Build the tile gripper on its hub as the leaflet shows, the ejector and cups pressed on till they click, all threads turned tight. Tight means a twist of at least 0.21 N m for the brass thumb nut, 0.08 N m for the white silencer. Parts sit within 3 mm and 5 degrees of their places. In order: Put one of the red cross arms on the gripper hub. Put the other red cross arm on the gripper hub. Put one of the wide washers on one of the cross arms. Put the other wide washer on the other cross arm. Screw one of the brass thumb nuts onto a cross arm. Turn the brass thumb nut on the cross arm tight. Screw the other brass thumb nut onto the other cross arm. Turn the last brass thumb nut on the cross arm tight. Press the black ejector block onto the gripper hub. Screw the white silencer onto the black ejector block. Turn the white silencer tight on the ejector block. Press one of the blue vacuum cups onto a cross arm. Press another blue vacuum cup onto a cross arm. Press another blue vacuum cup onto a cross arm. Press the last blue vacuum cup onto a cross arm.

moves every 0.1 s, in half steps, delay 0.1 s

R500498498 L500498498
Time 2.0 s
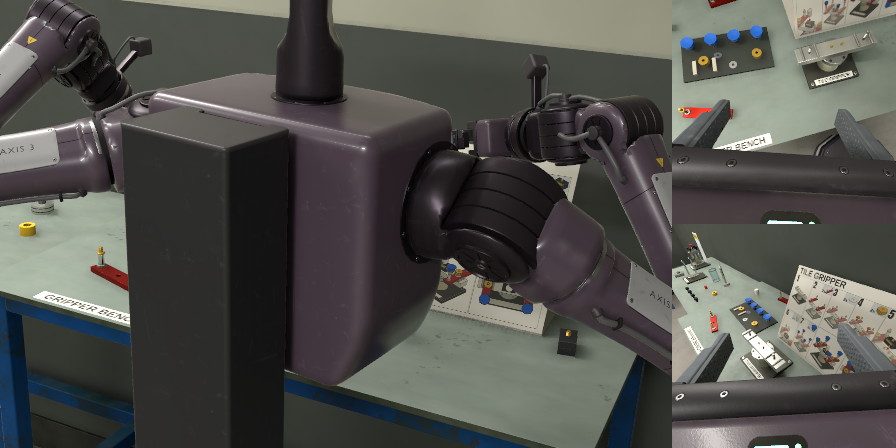C520 R548586576458529586590502544110e607618473 L436605602543577547570505428110e380587509

R500494498 L500492498
R500480496e500482500 L500480496e500482500
R500464496e500464498 L500464496e500464500
R500454496e500456500 L500456496e500456500
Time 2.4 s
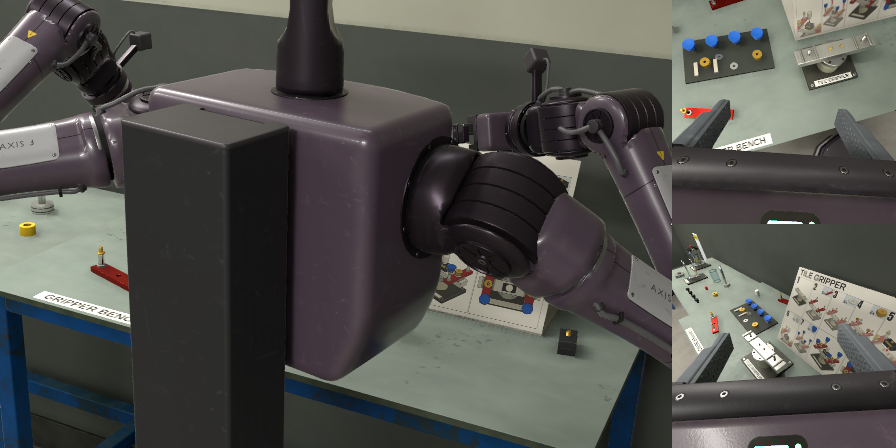C520 R548582576458529586590502544110e607614473 L436600602543577547570505428110e380583509

R502458496e500460500 L500458496e500458502
R502466498e498466496 L500466498e500464500
R500482498e498482496 L502482498e500480500
hold
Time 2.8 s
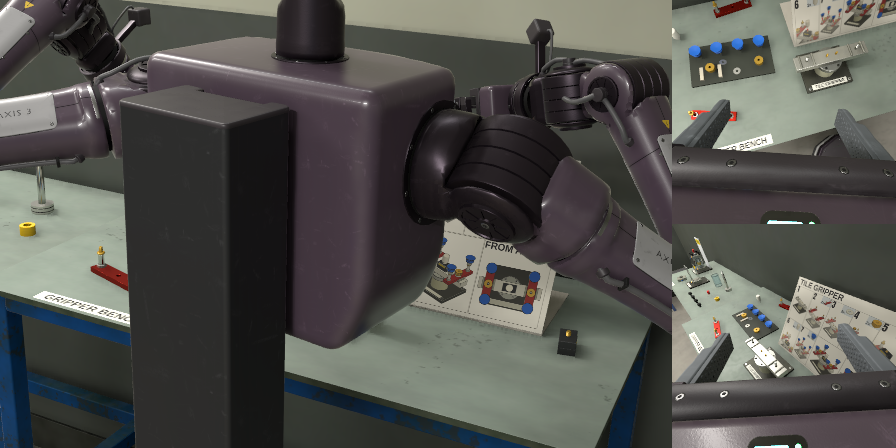C520 R548575576458529586590502544110e607607473 L436594602543577547570505428110e380575509

hold
hold
hold
hold
B500503499
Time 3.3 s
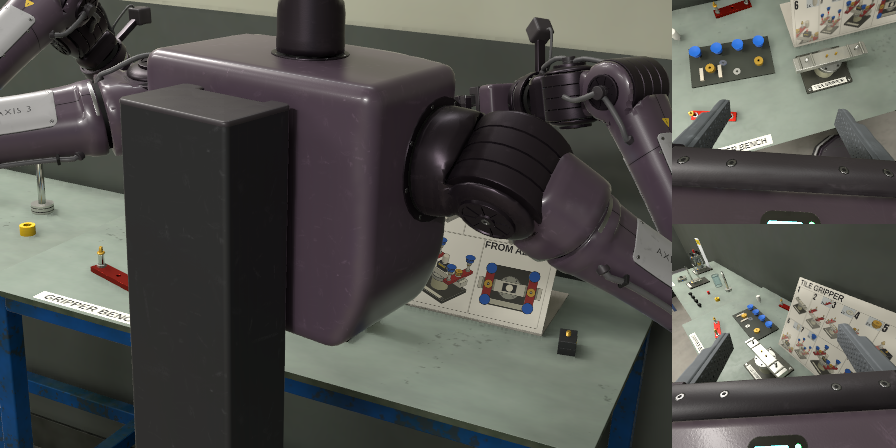C520 R548575576458529586590502544110e607607473 L436594602543577547570505428110e380575509

B499510496
B499518493
B498526490
B497534488
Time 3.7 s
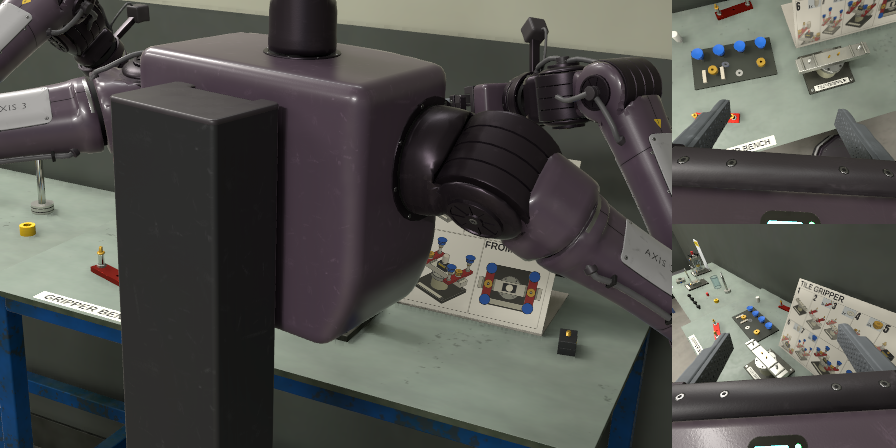C520 R544575578459528587591502542110e600607474 L433593606544577546568505427110e375575515

B497541485
B497547483
B497552481
B497556479
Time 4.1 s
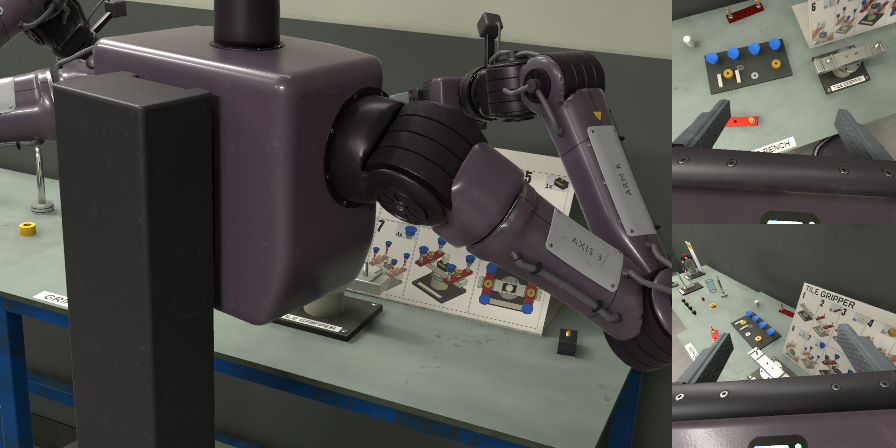C520 R531575586464528589593502537110e582607479 L422594620546577544565505424110e359575531

B497558478
B496560477
B496561477
B497561477
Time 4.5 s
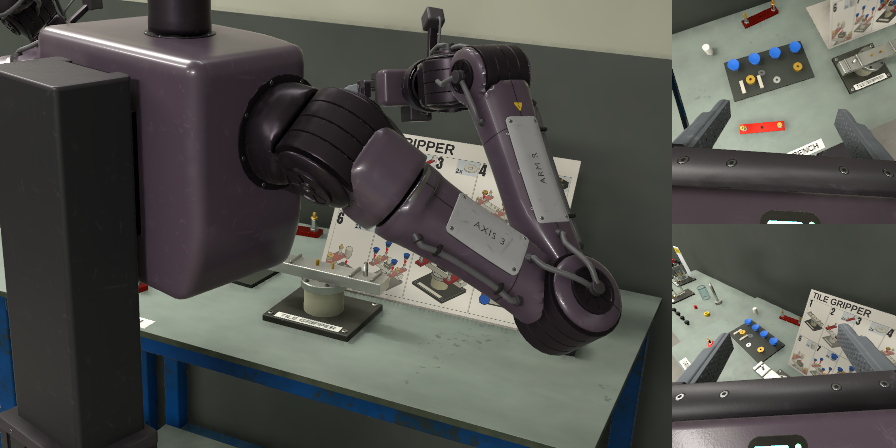C520 R515575597470529591595502531110e559607486 L409594638549577541559505419110e340575554

B497560478
B496556479
B496553480
R502498493 L500496494 B497548482
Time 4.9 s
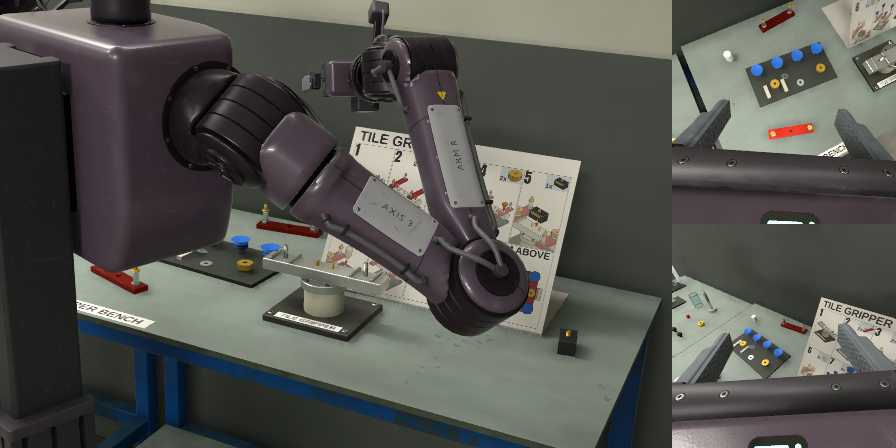C520 R501575609476529593597502524110e538607495 L397594657552577537554504416110e324575577

B497542484
B498536487
B498529489
B498521492
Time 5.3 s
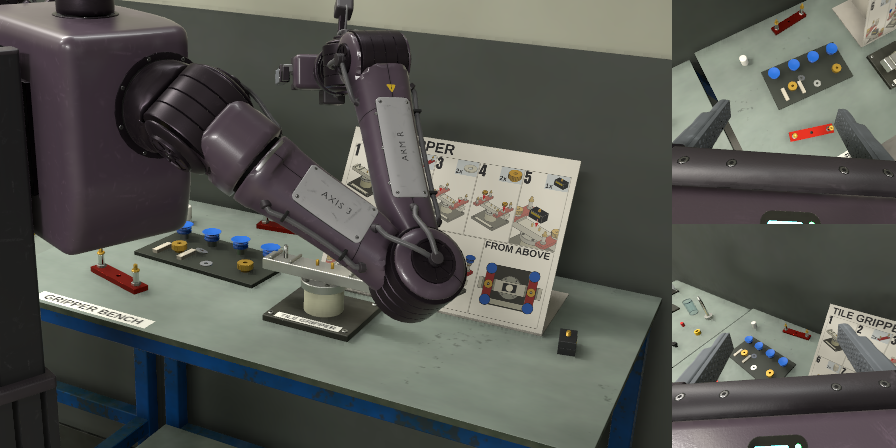C520 R492575617480529594598502520110e524607501 L390594669554577535550504414110e314575593

B499513495
hold
hold
hold
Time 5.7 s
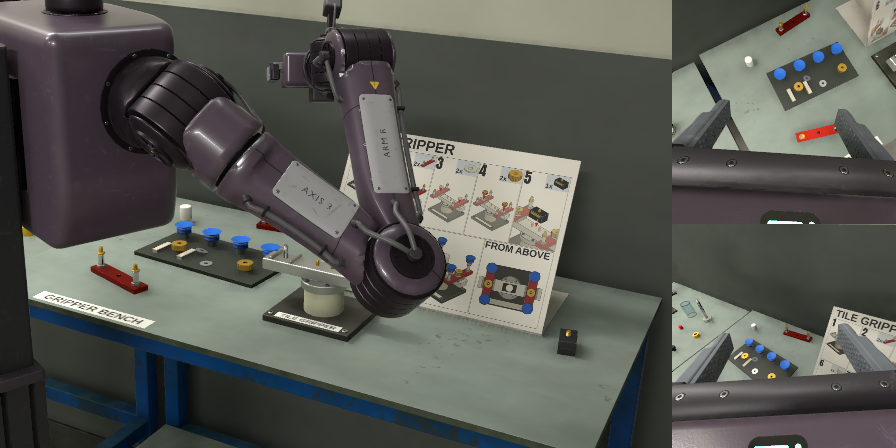C520 R491575618481529594598502519110e521607503 L389594671554577535549505413110e312575596

hold
hold
hold
hold
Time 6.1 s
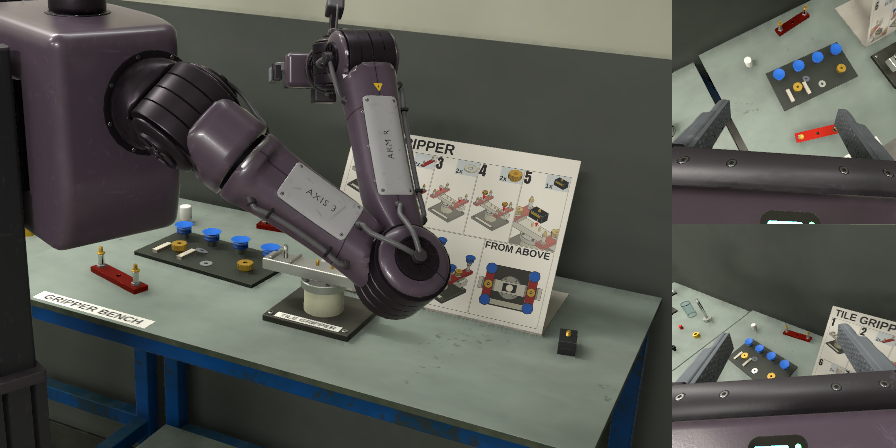C520 R491575618481529594598502519110e521607503 L389594671554577535549505413110e312575596

hold
hold
R480514503498494505460
R455534512495488510460
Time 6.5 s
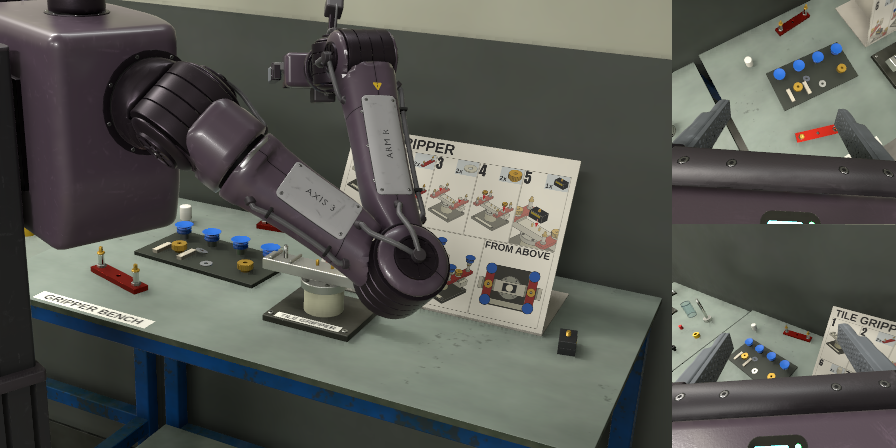C520 R489576618479529593598504521110e521607504 L389594671554577535549505413110e312575596

R433552520494482513460
R417564523492476513500
R411568524488474513460
R410570522487474511460
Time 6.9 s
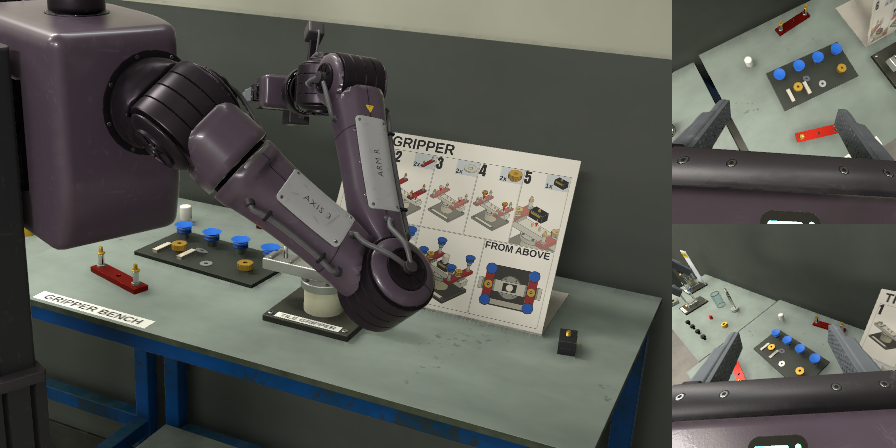C520 R473590624461532586592515536076e517615510 L389594671554577535549505413110e312575596

R412570521485474505468
R414572522484474502500
R414572522482474496500e482512568
R414572520482476492500e482508574
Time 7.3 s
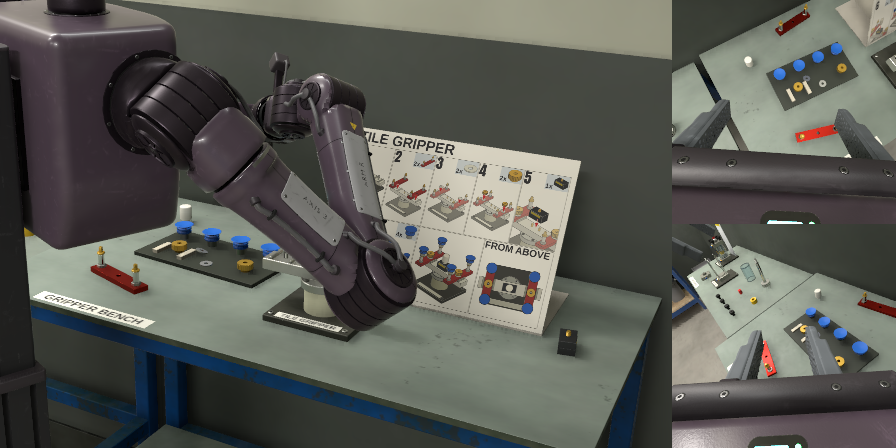C520 R453606630445542572583522551044e512619522 L389594671554577535549505413110e312575596

R416572520483476487500e483498578
R420572520481478483500e481492583
R420572520481480477500e477484589
R420572520482482474500e471480591
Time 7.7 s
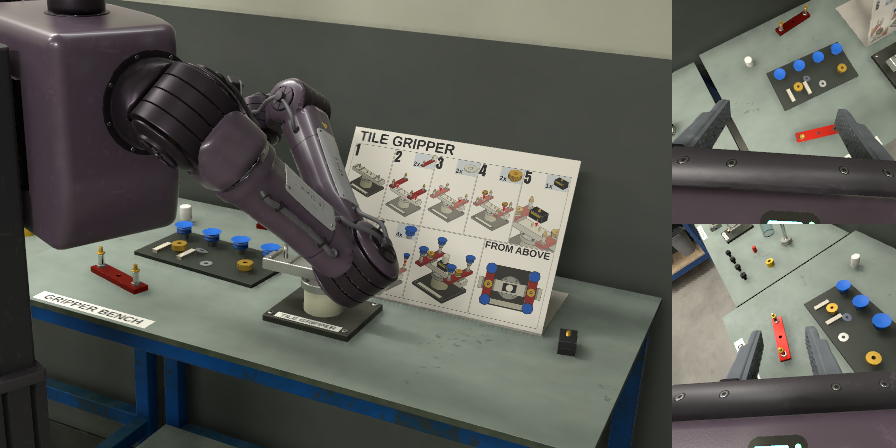C520 R435622635440558555576520562044e508617540 L389594671554577535549505413110e312575596

R425570521485484471500e467472592
R428570519486484467500e474452594
R433566520490486465500e465448593
R439566520492490467500
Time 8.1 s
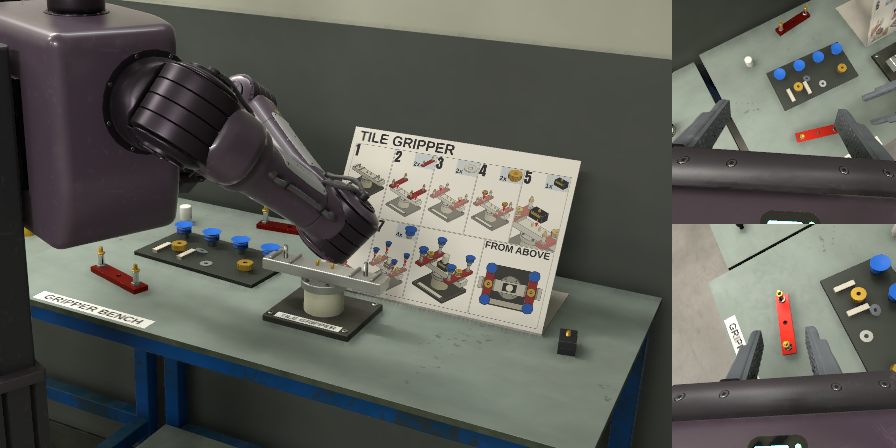C520 R419638640451577541572509569044e501609560 L389594672554577535549505413110e312575596

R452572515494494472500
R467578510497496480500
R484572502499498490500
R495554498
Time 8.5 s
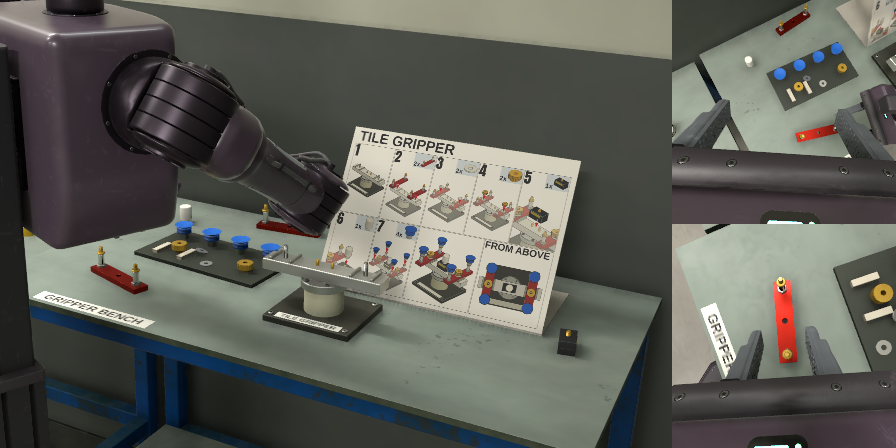C520 R411655643462585537570500572044e492608568 L389594672554577535549505413110e312575596

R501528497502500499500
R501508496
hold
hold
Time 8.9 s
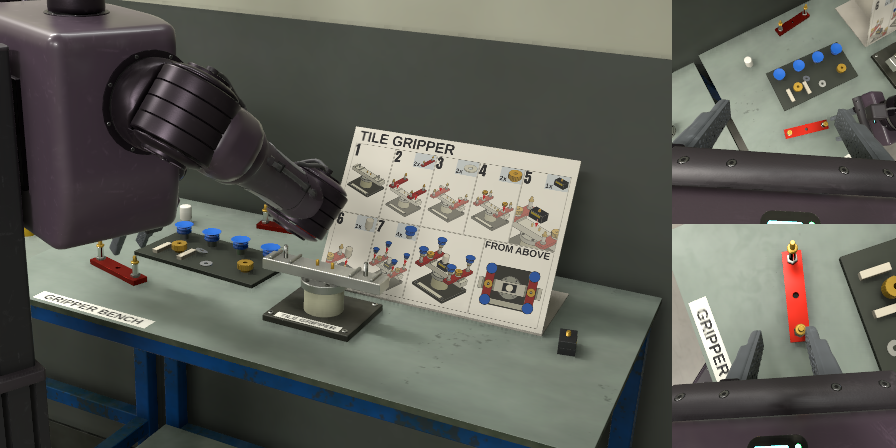C520 R411659643462585537570500572044e492609567 L389594671554577535549505413110e312575596

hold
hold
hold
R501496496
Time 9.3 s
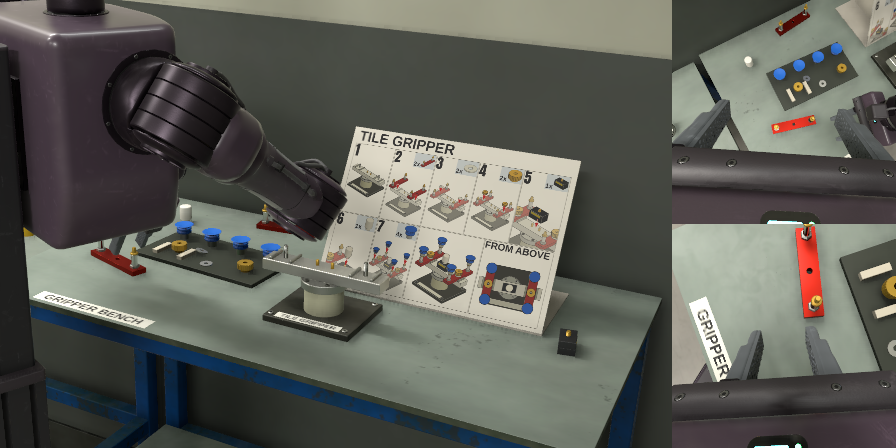C520 R411659643462585537570500572044e492609567 L389594671554577535549505413110e312575596

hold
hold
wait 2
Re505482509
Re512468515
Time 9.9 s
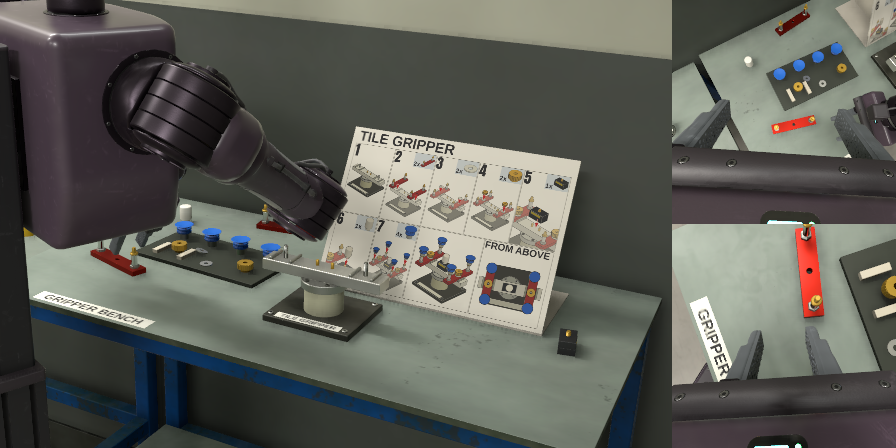C520 R411658643462585537570500572044e493607568 L389594671554577535549505413110e312575596

R499496503501500502500e512470515
R495488521505498507500
R490488544510498511500
R485506571514498514500
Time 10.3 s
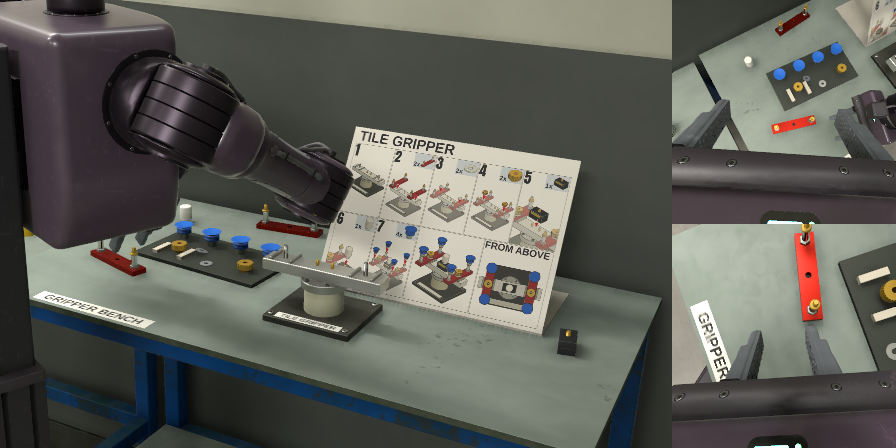C520 R410657647459583539569500572044e494604570 L389594671554577535549505413110e312575596

R482526581514498514500
R486536562513500512500
R491540535510500509500
R498544511
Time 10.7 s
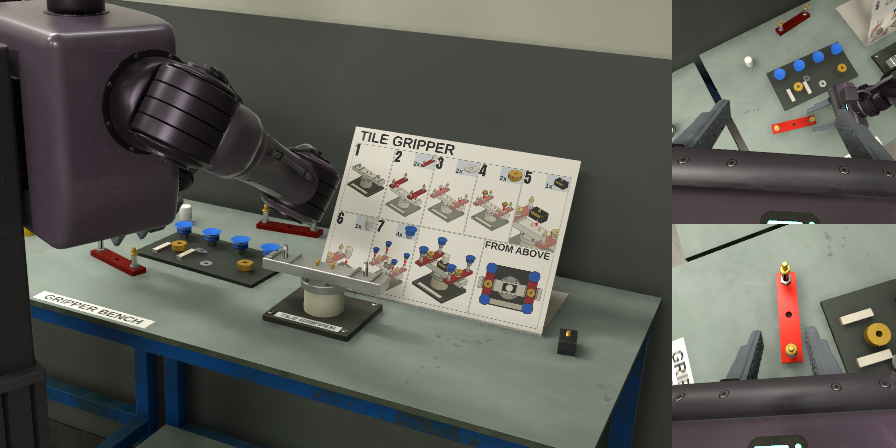C520 R407663662451574545568501573044e488606572 L389594672554577535549505413110e312575596

R499546498
R501544496
R501536497
R499524498
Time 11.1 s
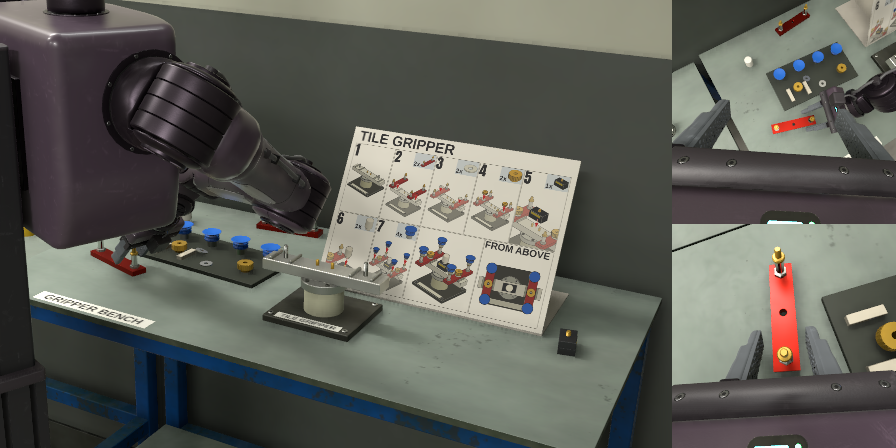C520 R407673662450573546568500573044e486609571 L389594671554577535549505413110e312575596

R499510498
hold
hold
R499498496500500500460
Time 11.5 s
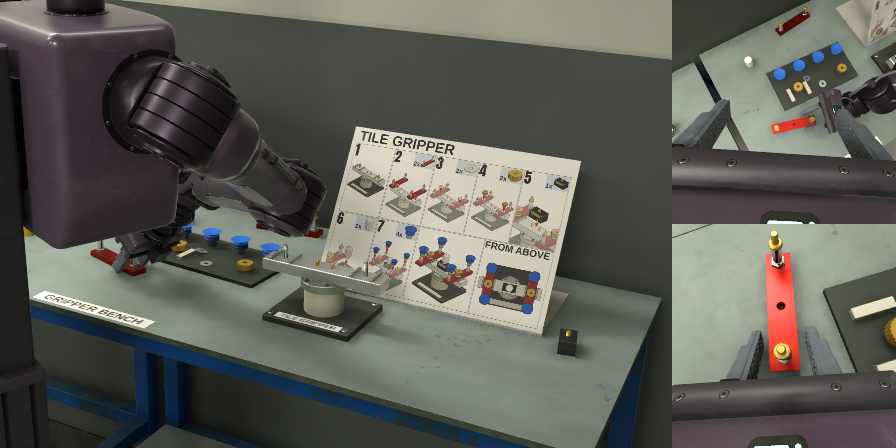C520 R407676662450573546568500573044e485609570 L389594671554577535549505413110e312575596

R499498496500500500460
R499498498500500500460
hold
hold
R499498496502500499463
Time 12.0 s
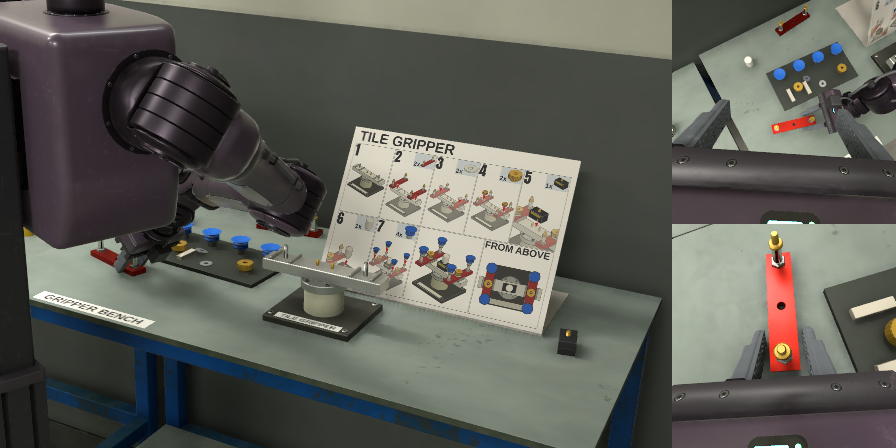C520 R407676663450573546568501573030e485609571 L389594671554577535549505413110e312575596

hold
hold
R501498497
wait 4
R499490498
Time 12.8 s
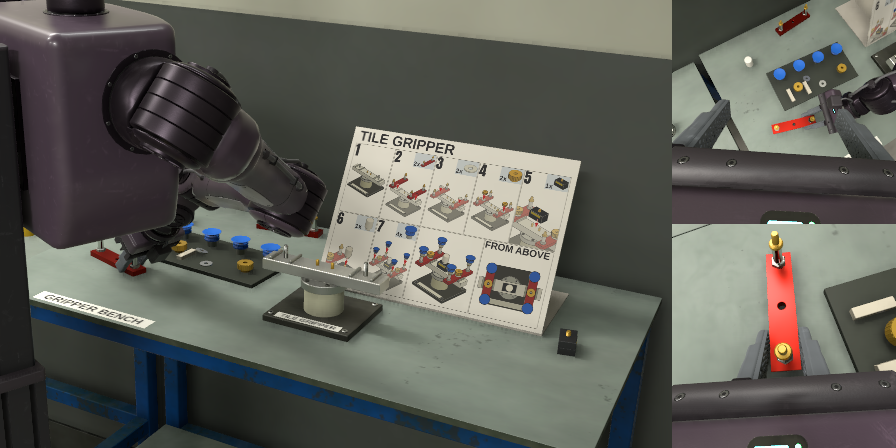C520 R407676662450573546568500573029e486609570 L389594671554577535549505413110e312575596

R501478497500502500500
R509454495501510502500
R523434487501520502500
R549434472500526500500
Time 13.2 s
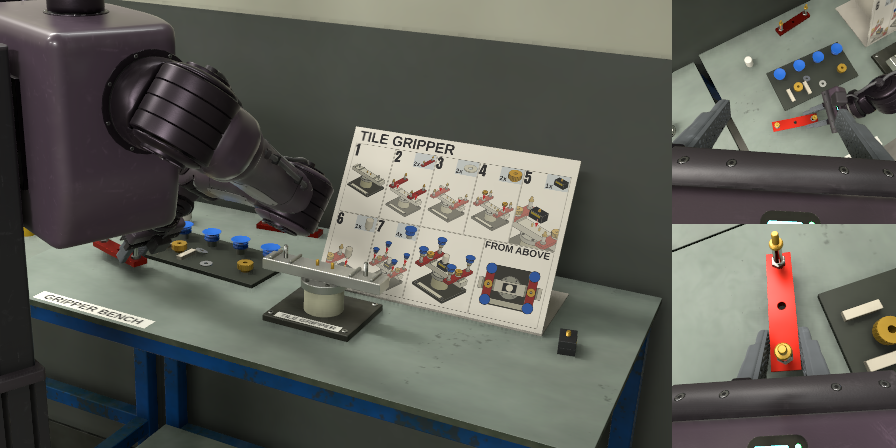C520 R409667661454573550574500567029e490608569 L389594672554577534549505413110e312575596

R572448459500530500500
R585460453503530501500
R590470449501528502500
R592472448500528500500
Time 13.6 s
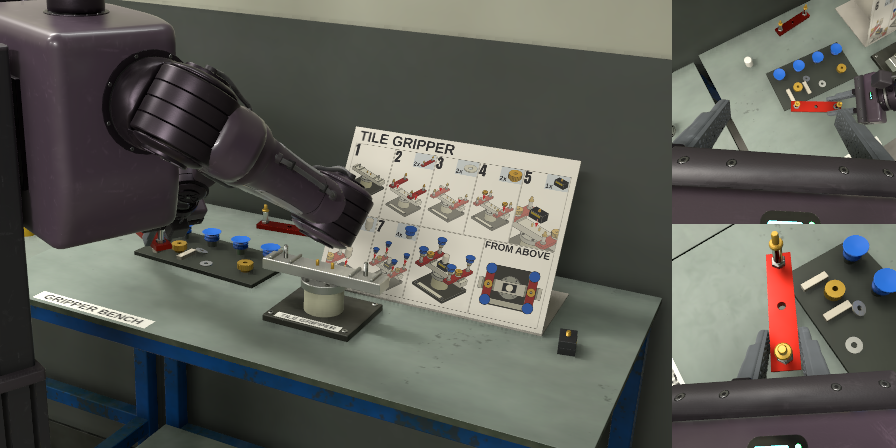C520 R427658652466573559587501549029e505609556 L389594671554577535549505413110e312576596

R590474449500528500500
R590472449500526500500
R591474446500526500500
R592472448500528500500
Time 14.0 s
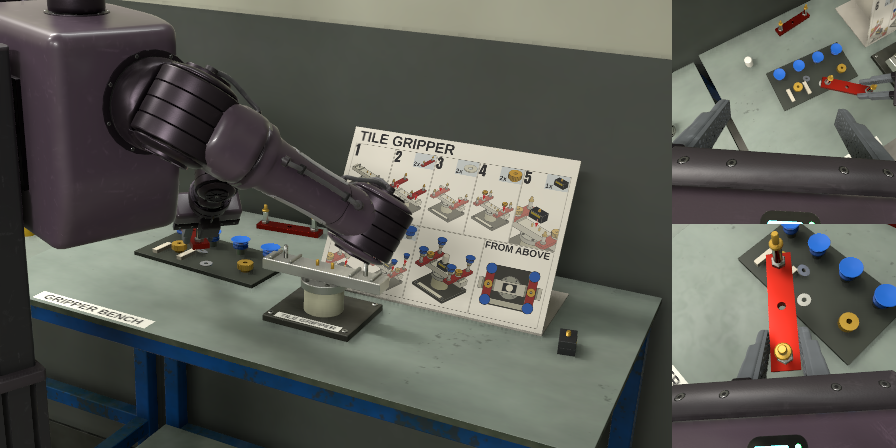C520 R447652641479573565595500530029e516607541 L389594671554577535549505413110e312575596

R591474446500528500500
R592474448500528500500
R592474448500528500500
R591472446500528500500
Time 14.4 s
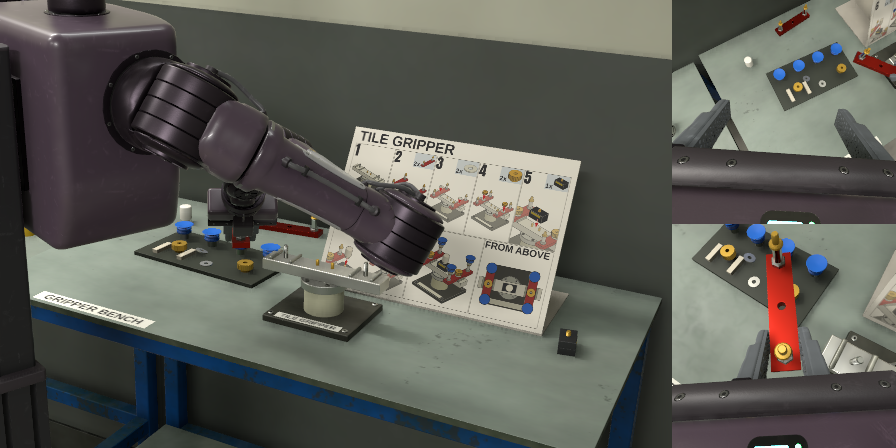C520 R467646630493573568600501509029e524603525 L389594671554577535549505413110e312575596

R593472445500528500500
R593474445500528500500
R591474446500528500500
R593474445500528500500
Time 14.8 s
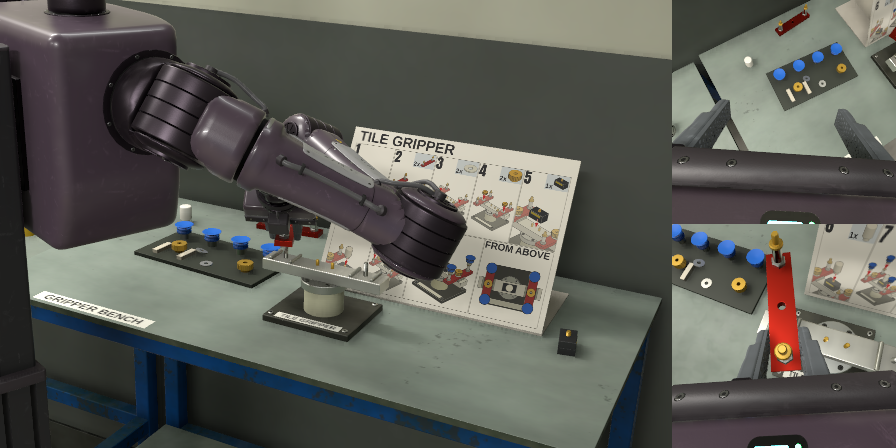C520 R487640618507573568599501488029e528597509 L389594671554577535549505413110e312575596

R593474445500528500500
R592478443500530500500
R585486448500530500500
R562516461499528498500
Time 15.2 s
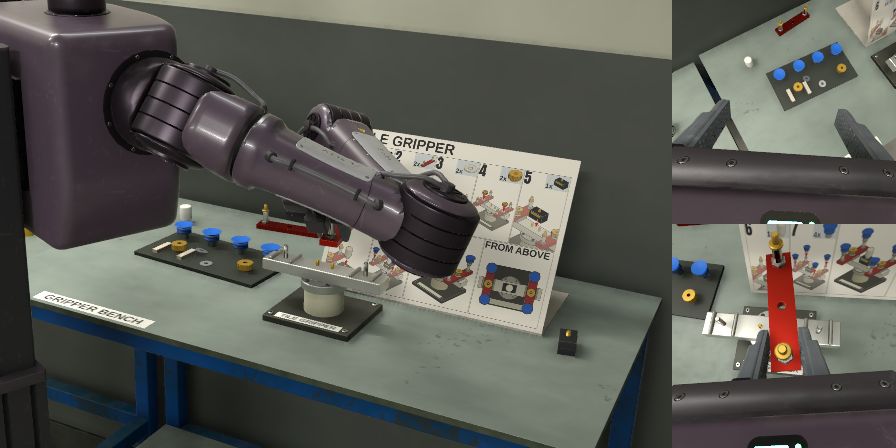C520 R507636607522574564594501467029e528590495 L389594671554577535549505413110e312575596

R536542476499524498500
R515542488502514499500
R505526496502506499500
R499510498
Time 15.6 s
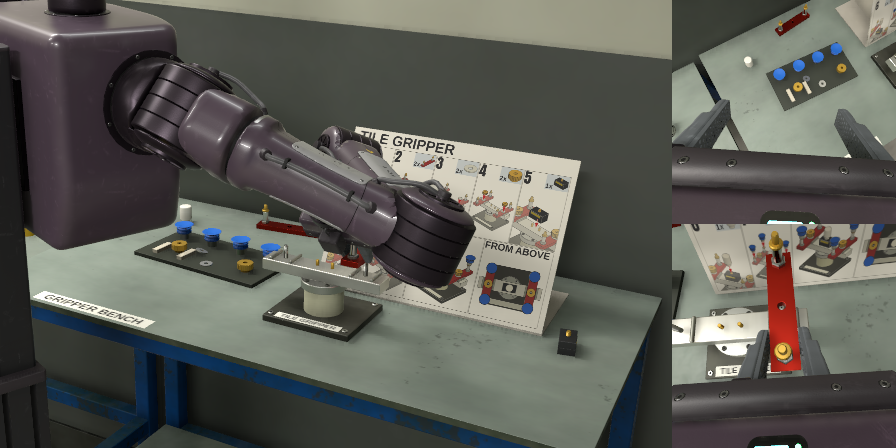C520 R512644604530573561590501455029e526592491 L389594671554577535549505413110e312575596

R497502497
hold
hold
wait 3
R498496501
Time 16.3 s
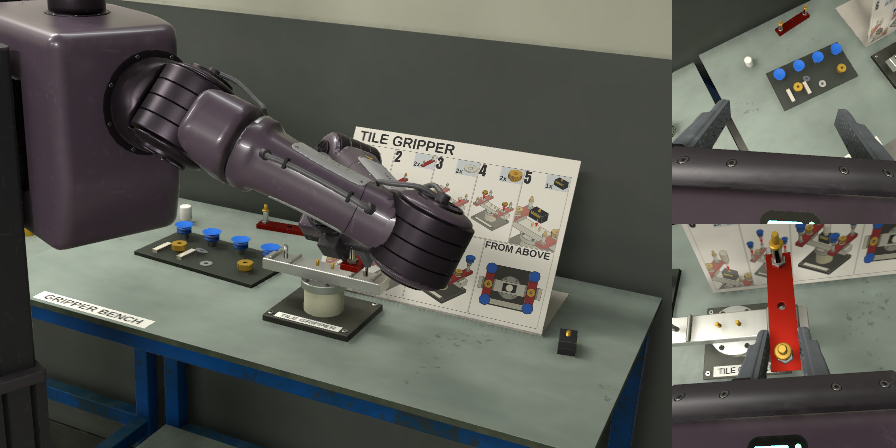C520 R512645604530573561590501456029e526592491 L389594671554577535549505413110e312575596

hold
hold
hold
R499504496
R497510497
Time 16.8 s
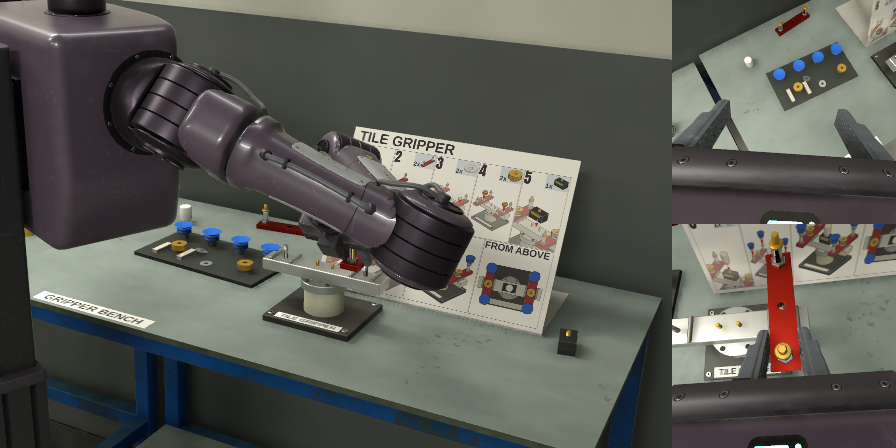C520 R512644604530573561590501456029e526592491 L389594671554577535549505413110e312575596

R499510496502498499500
R499508496
R499506496
R499504498
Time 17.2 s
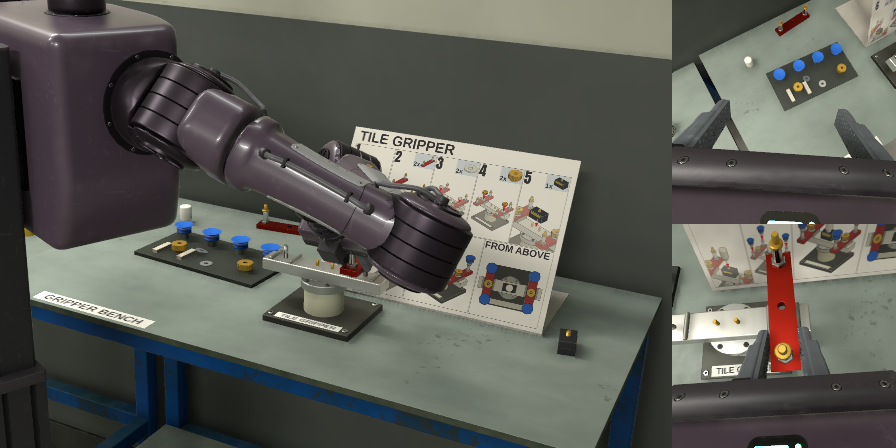C520 R512647604529573562590501456029e525593490 L389594671554577535549505413110e312575596

R499504498
R499506498
R499510498
R499514498
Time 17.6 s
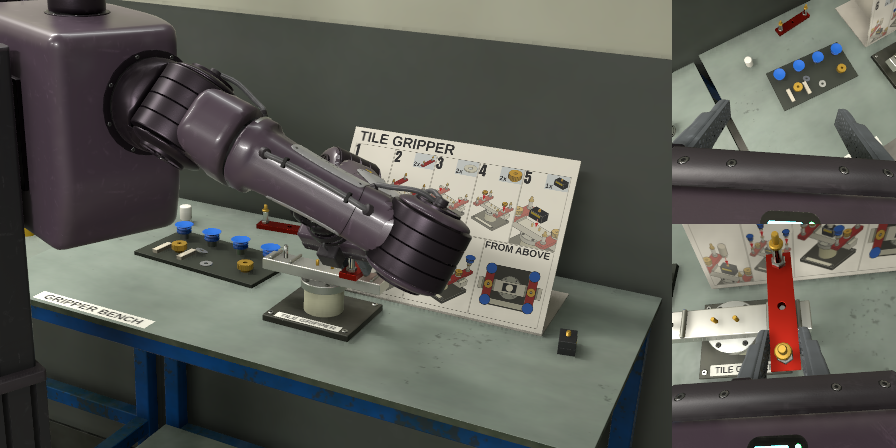C520 R512649604529573562590501456029e524593489 L389594671554577535549505413110e312575596

R499514496
R499514496
R499510498
R499506498
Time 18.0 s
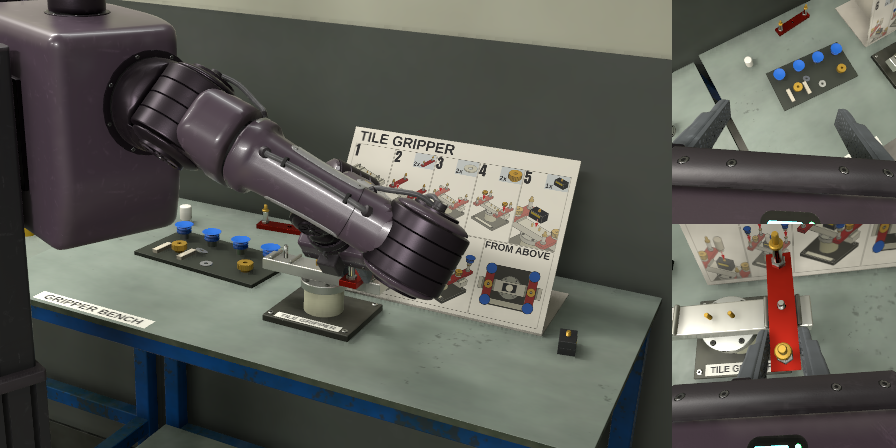C520 R512652604529573562590501456029e524594488 L389594671554577535549505413110e312575596

hold
R499500498
hold
hold
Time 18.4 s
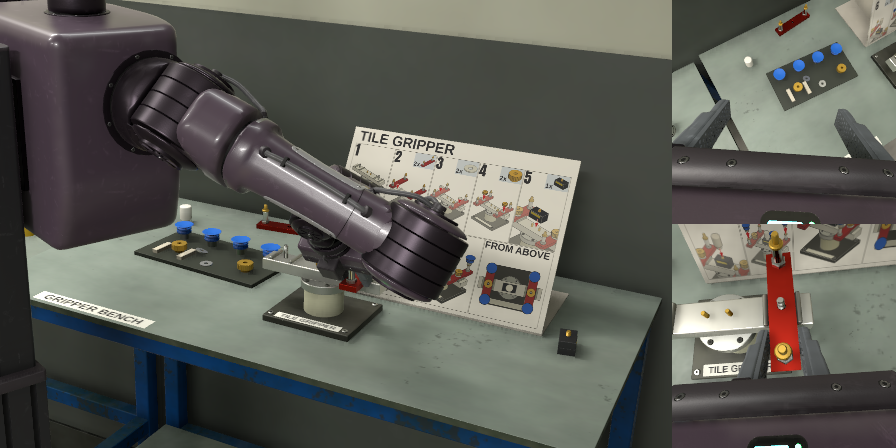C520 R512653604529573562590501456029e524594488 L389594671554577535549505413110e312575596

hold
hold
R499500496
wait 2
R499502498498500501515 L517512507499508496460
R499500498 L538526518498516494460
